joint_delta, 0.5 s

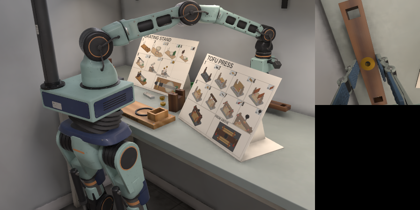R joints 33 73 -11 41 12 67 60, 584 -411 59, 1 1 -100, -98 19 -1, 43. Torso joints 453. Base. Camera -819 -908 612, 74 56 -37, 59 -81 -5

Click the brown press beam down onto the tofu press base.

R443312509727476465432490 B500500500
